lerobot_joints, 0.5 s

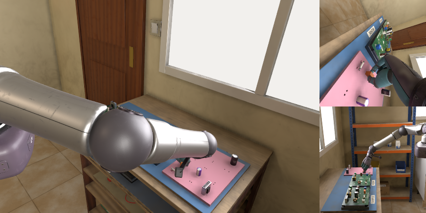R joints 46 96 61 68 -30 47 -132, 625 -1 842, 44 17 -88, -35 94 0, 1, tips 15 34 125, 16 56 126, 6 43 73, -10 41 65, -21 39 58. Torso joints 826. Camera 215 -527 1407, 43 78 -45, 89 -46 6
{"j1.pos": 46.2, "j2.pos": 96.3, "j3.pos": 61.1, "j4.pos": 68.0, "j5.pos": -30.4, "j6.pos": 46.6, "j7.pos": -132.2, "grip.pos": 1, "thumb_x.pos": 15.2, "thumb_y.pos": 33.7, "thumb_z.pos": 124.6, "index_x.pos": 16.0, "index_y.pos": 56.3, "index_z.pos": 125.7, "middle_x.pos": 6.4, "middle_y.pos": 43.4, "middle_z.pos": 73.1, "ring_x.pos": -10.1, "ring_y.pos": 40.6, "ring_z.pos": 64.8, "little_x.pos": -21.2, "little_y.pos": 39.5, "little_z.pos": 58.3, "t1.pos": 825.9}

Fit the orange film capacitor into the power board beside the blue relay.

{"j1.pos": 48.1, "j2.pos": 92.3, "j3.pos": 60.3, "j4.pos": 74.3, "j5.pos": -29.6, "j6.pos": 40.5, "j7.pos": -125.9, "grip.pos": 0, "thumb_x.pos": 16.5, "thumb_y.pos": 45.5, "thumb_z.pos": 120.5, "index_x.pos": 18.2, "index_y.pos": 44.2, "index_z.pos": 121.4, "middle_x.pos": 6.4, "middle_y.pos": 43.5, "middle_z.pos": 67.8, "ring_x.pos": -10.0, "ring_y.pos": 40.4, "ring_z.pos": 59.7, "little_x.pos": -20.5, "little_y.pos": 40.0, "little_z.pos": 54.8, "t1.pos": 826.0}
